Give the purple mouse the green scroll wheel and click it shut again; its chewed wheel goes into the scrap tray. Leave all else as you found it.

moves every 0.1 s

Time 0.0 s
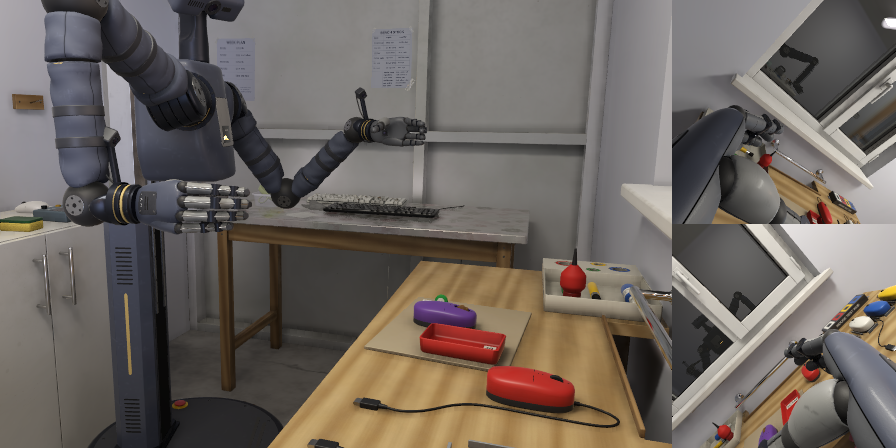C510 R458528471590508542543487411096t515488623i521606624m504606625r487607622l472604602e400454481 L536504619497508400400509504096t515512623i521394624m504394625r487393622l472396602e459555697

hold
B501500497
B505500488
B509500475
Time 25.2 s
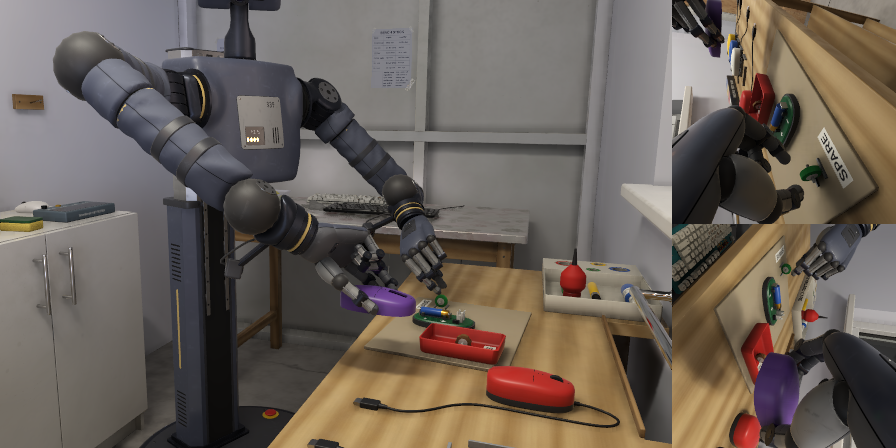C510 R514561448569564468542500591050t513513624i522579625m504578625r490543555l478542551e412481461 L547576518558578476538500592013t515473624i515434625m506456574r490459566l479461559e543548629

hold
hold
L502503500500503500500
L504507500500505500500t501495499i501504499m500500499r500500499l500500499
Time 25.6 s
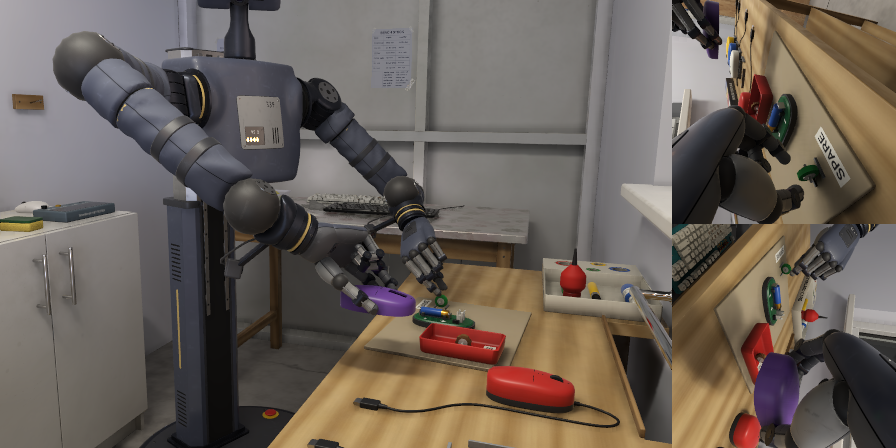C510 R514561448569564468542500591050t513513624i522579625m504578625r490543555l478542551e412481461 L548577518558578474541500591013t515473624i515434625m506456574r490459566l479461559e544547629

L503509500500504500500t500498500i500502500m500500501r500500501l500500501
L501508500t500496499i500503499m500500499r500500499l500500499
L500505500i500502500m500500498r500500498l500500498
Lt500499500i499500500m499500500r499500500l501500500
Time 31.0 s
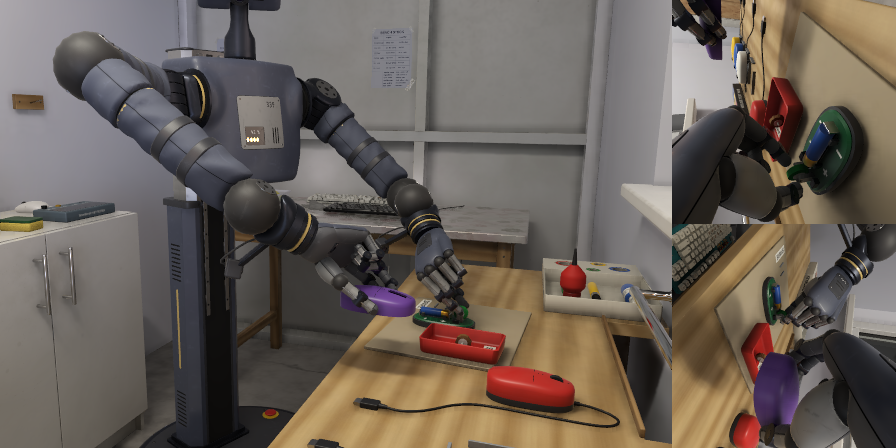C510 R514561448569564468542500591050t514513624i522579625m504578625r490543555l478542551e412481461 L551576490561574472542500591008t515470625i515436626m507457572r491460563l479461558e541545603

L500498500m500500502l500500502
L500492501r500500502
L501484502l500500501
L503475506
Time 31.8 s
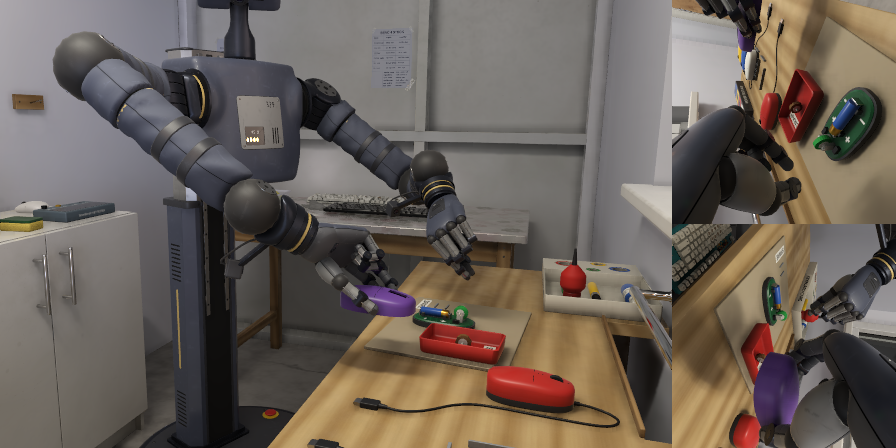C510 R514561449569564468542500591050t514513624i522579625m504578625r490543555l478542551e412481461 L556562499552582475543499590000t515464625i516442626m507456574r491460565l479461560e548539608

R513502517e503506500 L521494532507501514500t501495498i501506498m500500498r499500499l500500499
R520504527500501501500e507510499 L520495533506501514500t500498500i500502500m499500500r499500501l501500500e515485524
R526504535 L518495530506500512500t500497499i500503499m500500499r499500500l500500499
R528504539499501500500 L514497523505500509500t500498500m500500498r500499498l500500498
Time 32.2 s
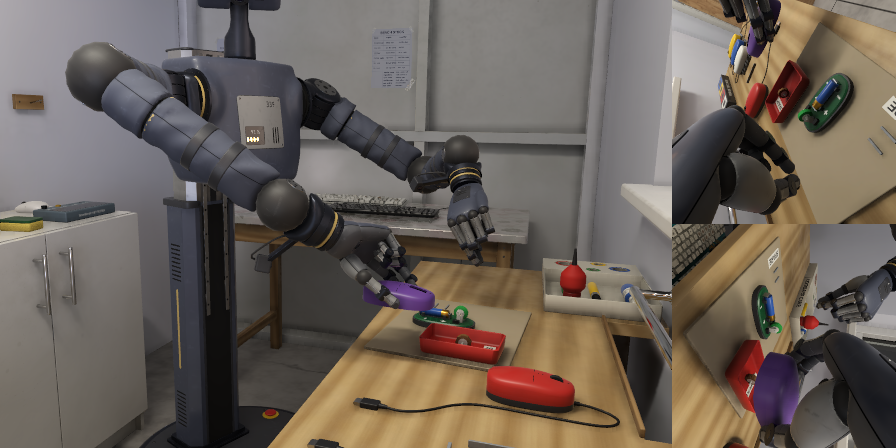C510 R524563462569565467543500590050t514513624i522579625m504578625r490543555l478542551e416485461 L564561513535592483544500590000t515461624i516446625m506456574r490460565l479461559e554533618

R528505540 L509499515503500507500t500497499i500503499m500500497r500500497
R529506540 L505499507501500504500i500502500m500500497r500500497l501500497
R529505539500501499500 Lt500499500m500500497r500499497l501499498
R527505538 Lr500499498
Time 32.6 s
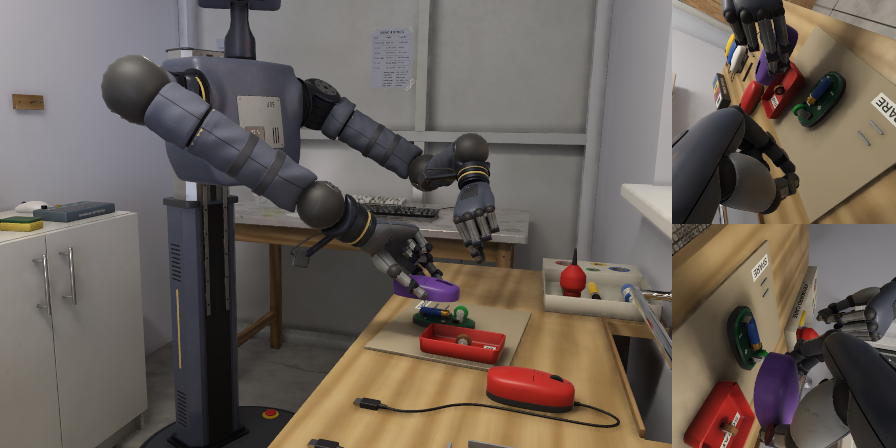C510 R537565479568564466544501590050t514513624i522579625m504578625r490543555l478542551e427489463 L565561516531594484544500590000t515460624i517447625m506456570r490459562l479460556e555531621

R525505535500501500500 Lt500502501i500497501m500501504r500499503l500500504
R520506528 Lm500501504r500501505l500501504
R515508521 Ll500501503
R509512515 Lm500499502
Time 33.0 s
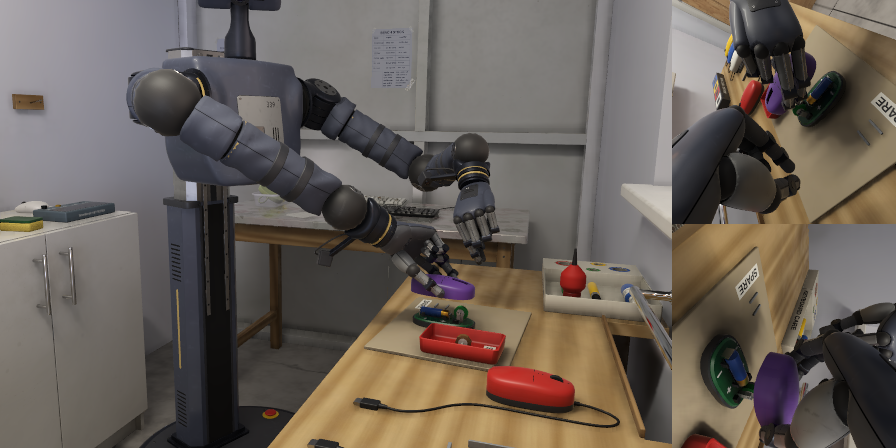C510 R545569491568565465545501589050t514513624i522579625m504578625r490543555l478542551e437493465 L565561516531594484544500590000t515462624i517444626m506457573r490460566l479461559e555532621

R505513509
R502508504t506560471m501469487
hold
hold
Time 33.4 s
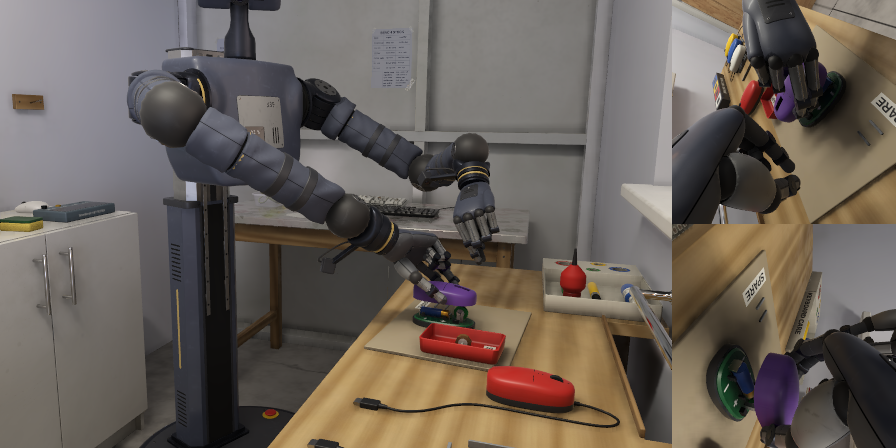C510 R546572493568564465545501589050t512513624i523578625m505578625r490543555l478542551e439497466 L565561516531594484544500590000t515462624i517444626m506456574r490460566l479461559e555531621

hold
Rt509559472
R500500500
hold
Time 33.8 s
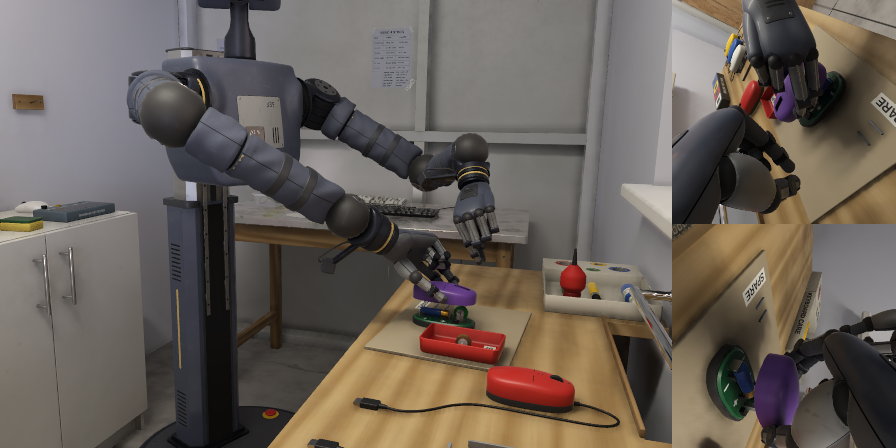C510 R546572493568564465545501589050t512513624i523578625m505578625r490543555l478542551e439497466 L565561516531594484544500590000t515462624i517444626m506456575r490460566l479461559e555532621

hold
hold
hold
Rt509558473i498469491m500470488
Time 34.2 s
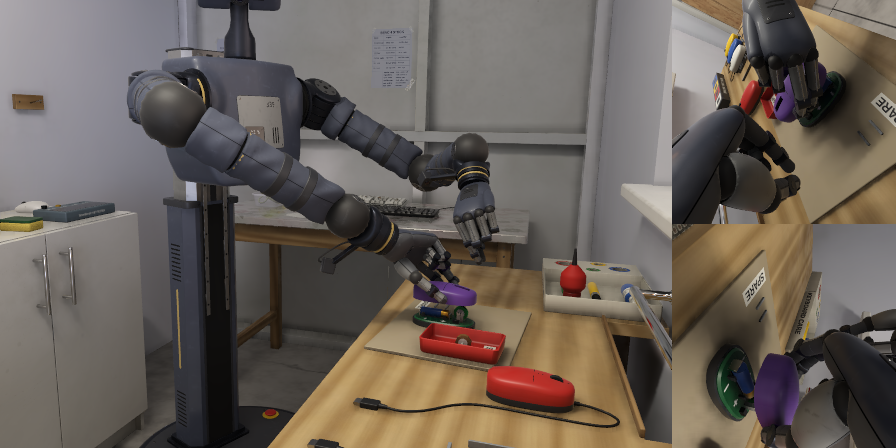C510 R546572493568564465545501589050t512513624i523578625m505578625r490543555l478542551e439497466 L565561516531594484544500590000t515462624i517444626m506456575r490460566l479461559e555532621

hold
hold
R500504501501500499500 L498500495502500503500
R499509500503500499500 L496500489504500507500
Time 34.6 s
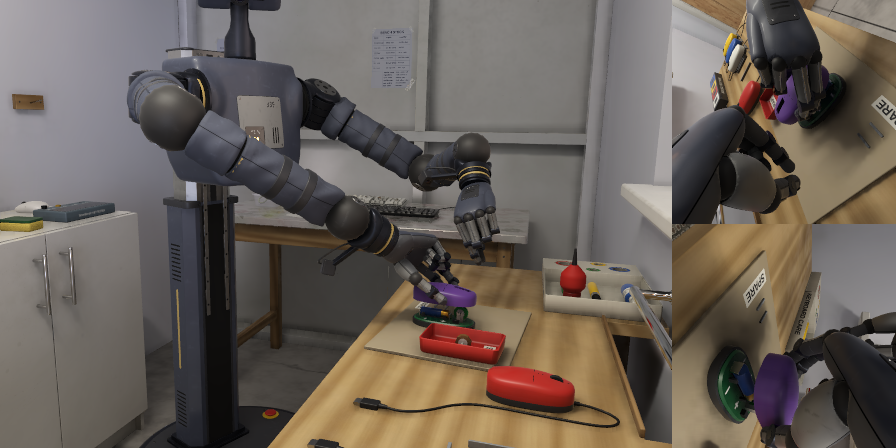C510 R546573493568564466545499589050t512513624i523578625m506578625r490543555l478542551e439499466 L565561515527595486544500590000t515462624i517444626m506456575r490460566l479461559e555531619

R499514499503500499500 L492500482505500510500
R500514499 L490500478506500513500
R500513500 L490500476506500514500
R500510501t510558473 L490500476507500515500
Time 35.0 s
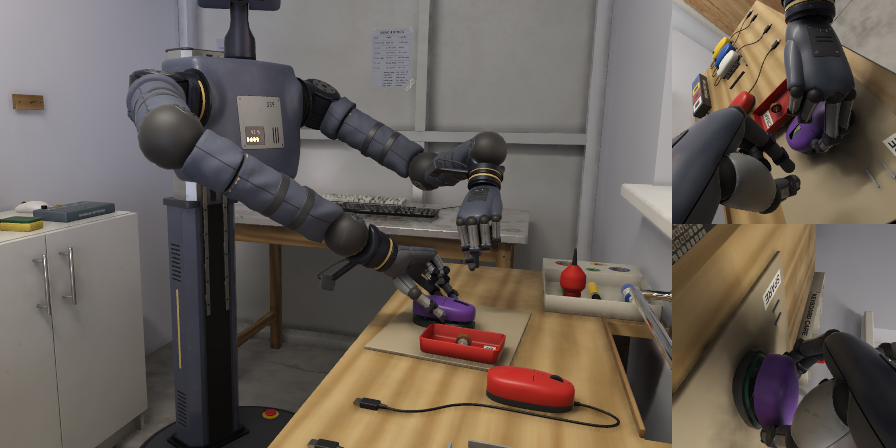C510 R546578493569565467545497589050t512513624i523578625m506578625r490543555l478542551e438505467 L561561507511599494544501590000t515462624i517444626m506456575r490460566l479461559e554529605

R499508500 L490501477507500515500
R499506500 L490501478506500514500
R500504500 L489504481505500512500
Rt509559472i497469491 L489507484504500508500
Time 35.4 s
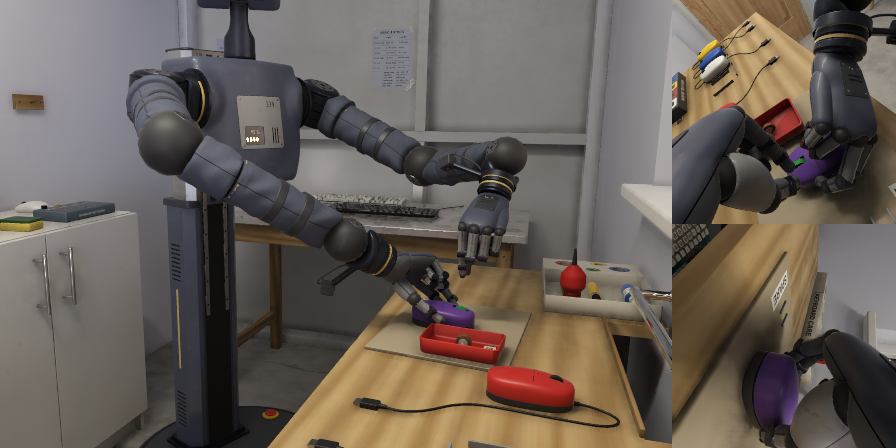C510 R546580493569564467545497589050t514513624i523578625m506578625r490543555l478542551e438508468 L554563497487599505544501590000t515462624i517444626m506456575r490460566l479461559e549525590

L488512485502500504500
L486516486
Rt509560471i498468491m500469487 L487517489
L490514492
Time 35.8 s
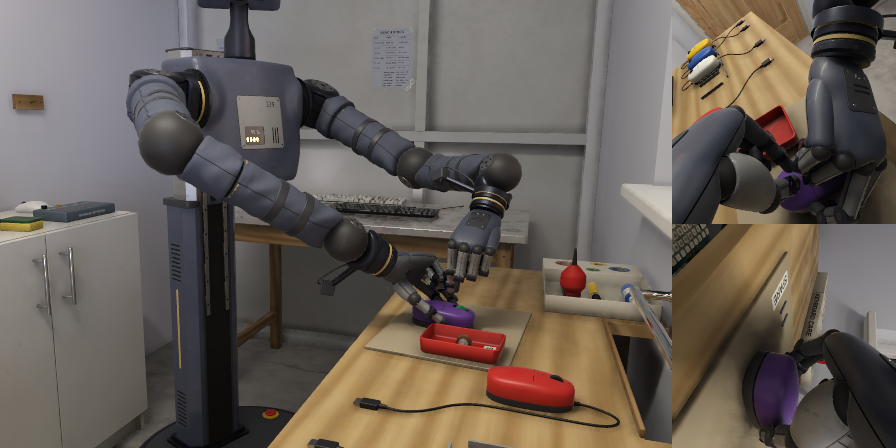C510 R546580493569564467545498589050t514513624i523578625m507578625r490543555l478542551e438508468 L549569491485599506544501590000t515462624i517444626m506456575r490460566l479461559e544526583

L494508496
hold
hold
Rt510559472i497469491m498470488 L501500500
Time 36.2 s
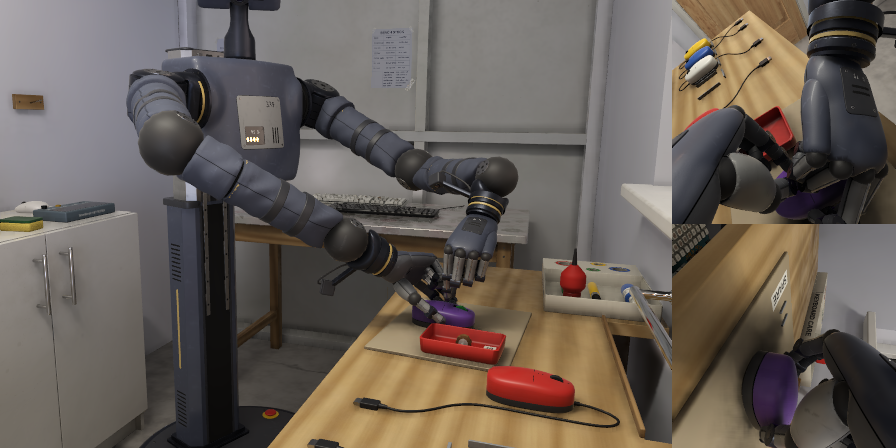C510 R546580493569564467545497589050t514513624i524578625m508578625r490543555l478542551e438508468 L548570491485599506544502590000t515462624i517444626m506456575r490460566l479461559e543527583

L501501500
L501504499
L500507499
Rt510558473m497470488 L500508500
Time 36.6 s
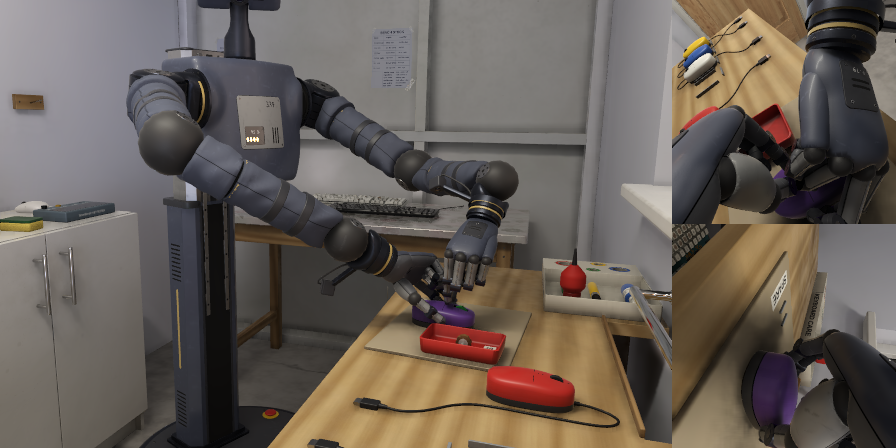C510 R546580493569564467545497589050t514513624i524578625m508578625r490543555l478542551e438508468 L548572490485599506544502590000t515462624i517444626m506456575r490460566l479461559e543527582

R499503500 L500507500
L500507499
R500504500 L500510500
R500505500t510559472 L500513500
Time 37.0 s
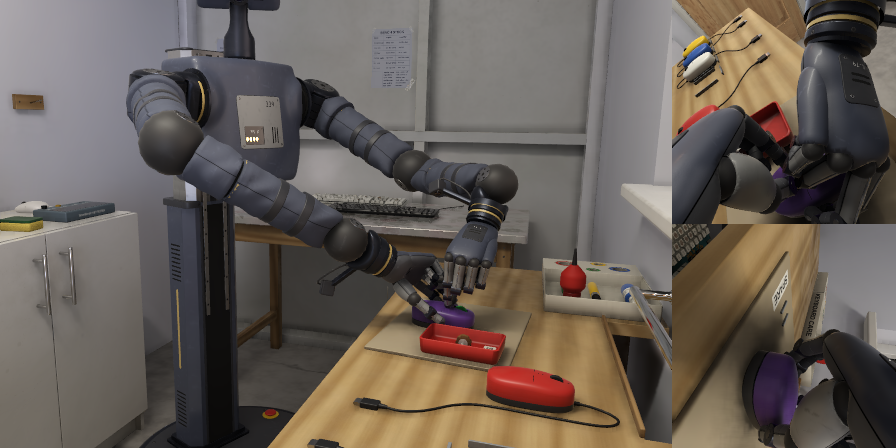C510 R546581493569564467545498589050t515513624i523578625m507578625r490543555l478542551e438508468 L548574490486599505544502590000t516462624i517444626m506456575r490460566l479461559e542527582

L500517500t499500500
R500505500 L500519500
L500521500
R501505501 L499522500t497500501
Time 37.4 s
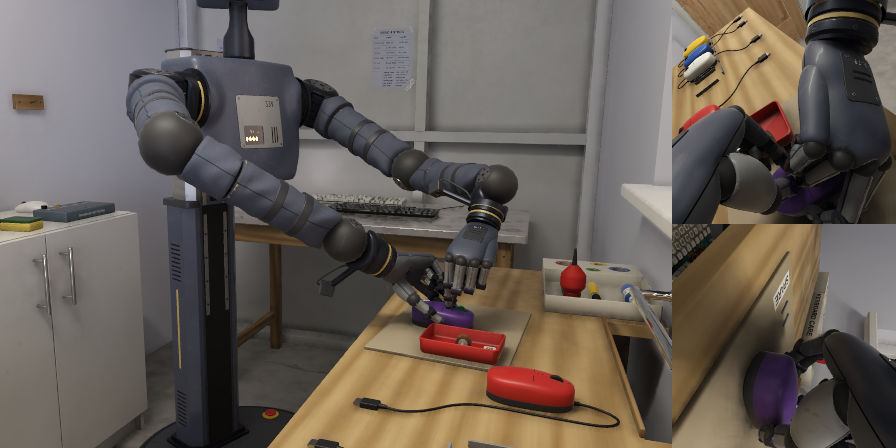C510 R545581493569564466545498589050t514513624i523578625m507578625r490543555l478542551e438508468 L548574490486599505544502590000t517462624i517444626m506456575r490460566l479461559e542527581

hold
Lt496500501
hold
L500522501t496500500
L500517501t495499500
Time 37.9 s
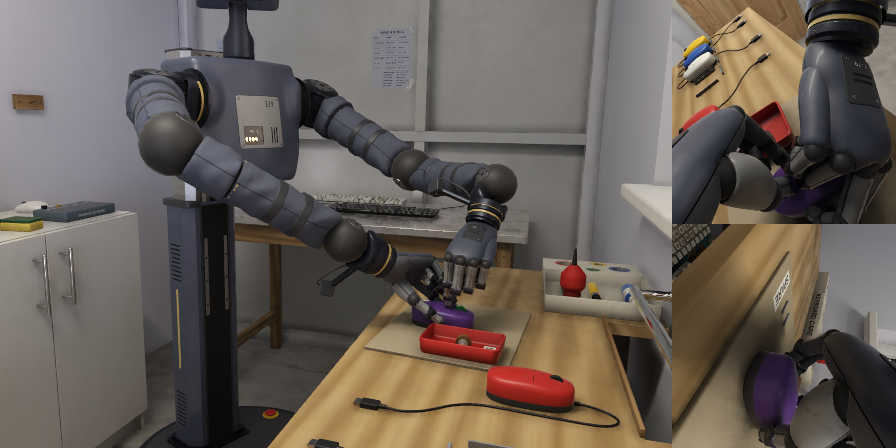C510 R545581493569564466545498589050t514513624i523578625m507578625r490543555l478542551e438508468 L548574490487599505544502590000t516462625i517444626m506456575r490460566l479461559e542527581

R500503500 L500510501t495499499
R500502500 L500501500
R500501500 L502490500
R500499500 L509476505
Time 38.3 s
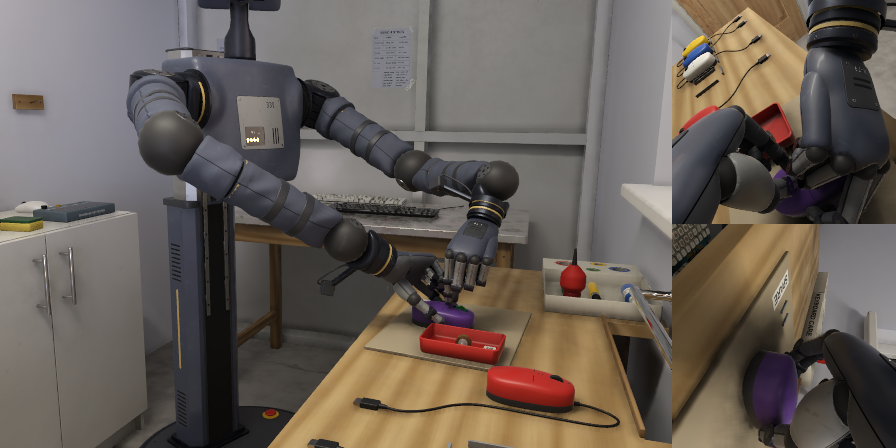C510 R546580493569564467545498589050t515513624i523578625m507578625r490543555l478542551e438508468 L548571490486599506544501590000t512461624i517444626m506456575r490460566l479461559e543527582

R500498501 L516467511t502504500i499497500
R500498501 L518474516498499496500t503512501i499488500e518493520
R500498501t508560471m498470488 L515484519496499491500t503515501i499486500
R500498501 L513491523494500488500t501512500i499488500
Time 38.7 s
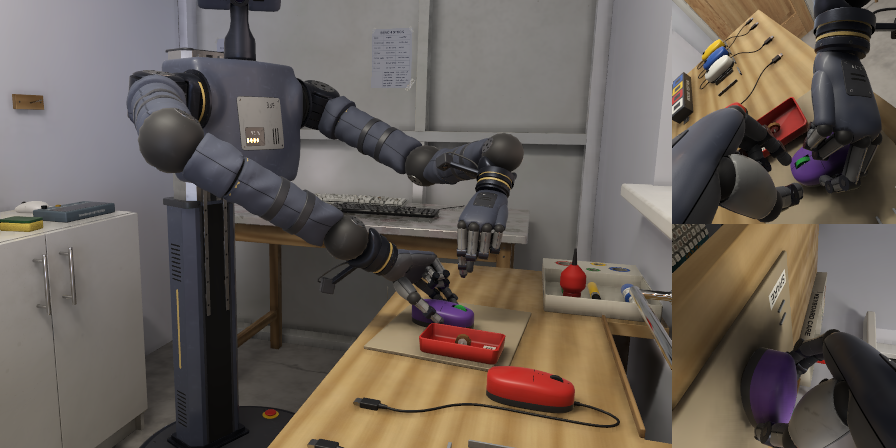C510 R546580493569565467545498589050t519513624i523579625m506577625r490543555l478542551e438507467 L556560498495600501544501590014t515473625i516433626m506456575r490460566l479461559e550525590

L511495525493501486500
L510498527494500486500
Rt503560471i499468491 L510498527494500486500
L511498525494500486500
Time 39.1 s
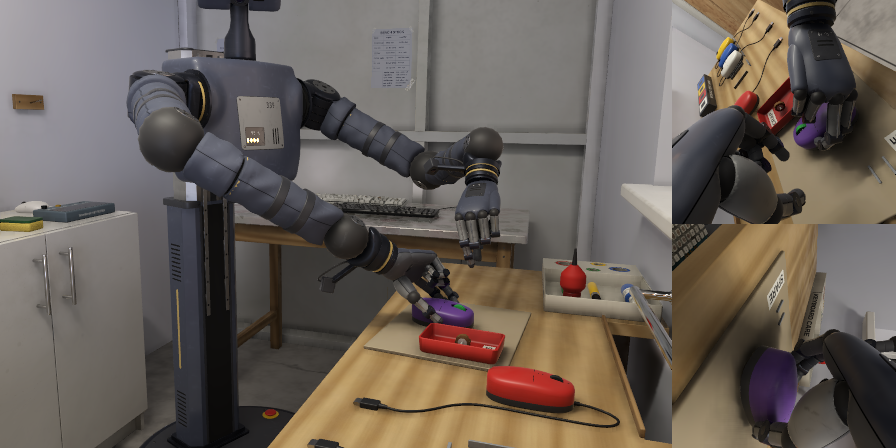C510 R546579493569564467545498589050t521513624i522579625m505577625r490543555l478542551e438506467 L561559508514599493544500590019t515477624i515429626m506456575r490460566l479461559e555529608

L510498523494500487500
Rt501560471 L508499518495500490500
L505499512497500493500
L503500506
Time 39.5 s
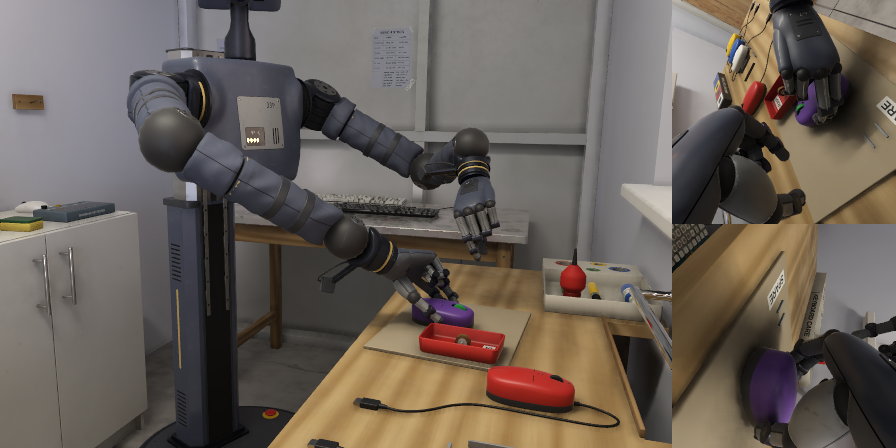C510 R546579493569565467545497589050t519513624i523579625m505577625r490543555l478542551e438507467 L565558516531594485544500590019t515477624i515429626m506456575r490460566l479461559e556530620

hold
Rt502560472 L500500500500500500500
hold
hold
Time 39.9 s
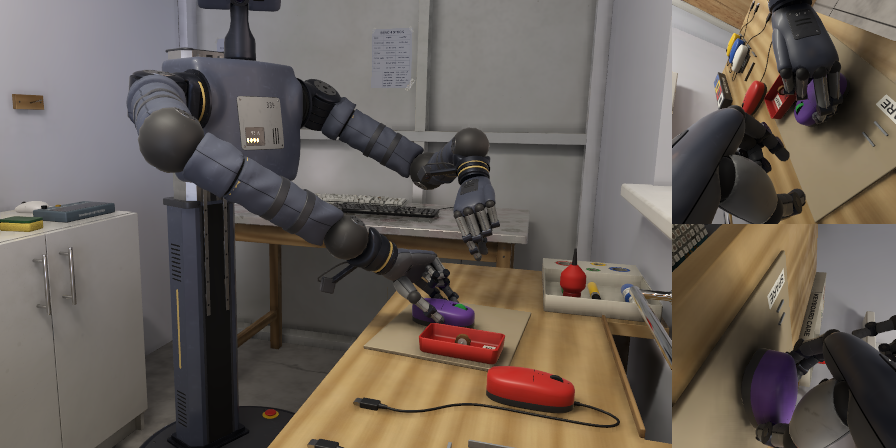C510 R546579493569565467545497589050t517513624i523579625m505577625r490543555l478542551e438507467 L565558516531594485544500590019t515477624i515429626m506456575r490460566l479461559e556530620

R500501500498498501500t502559473i498469491
R501502500497497503500
R502501500496497503500
R501501499496497502500t503549482i498475494m500475491
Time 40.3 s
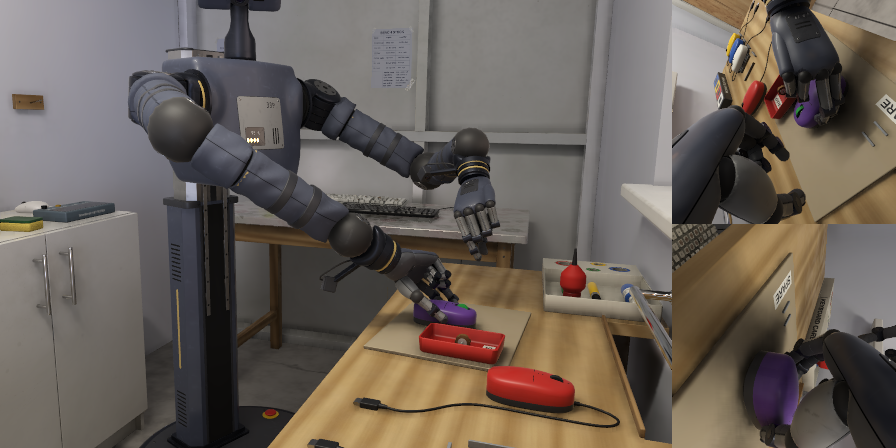C510 R546580493568565467541503591050t513513624i523579625m505579625r490543555l478542551e441503468 L565558516531594485544500590019t515477624i515429626m506456575r490460566l479461559e556530620

Rt502520497i499490499m501490498
R499500499499499501500t502499500i500501500m500499500
Rt502498500i500502500m500501500
Rt501498500i500503500m499503500
